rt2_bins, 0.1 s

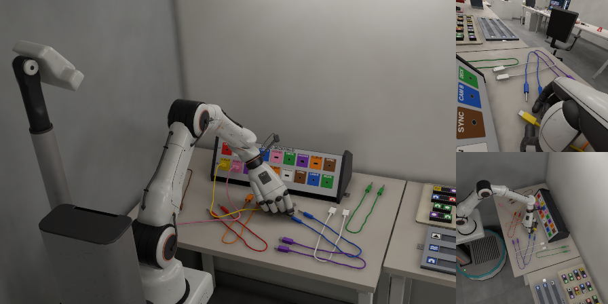R 645 -186 0, 31 -21 -93, -75 -66 -10, 14, tips 24 42 155, 24 93 156, 9 62 105, -14 58 92, -31 56 83. Base. Camera -919 -698 1178, 79 36 -50, 38 -92 -7

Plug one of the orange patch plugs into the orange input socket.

0 128 128 128 128 128 128 228 128 128 128 128 128 128 128 128 128 128 127 129 129 128 129 128 128 128
